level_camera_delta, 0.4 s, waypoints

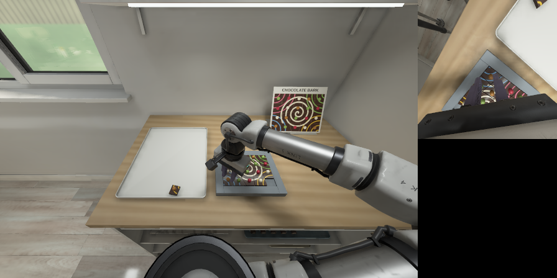R 73 445 291, 0 100 0, -78 0 63, 25. Base. Head -8 42. Camera 534, 0 67 74, 100 0 0

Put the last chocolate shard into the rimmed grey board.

R336516488500495501500 B500500500
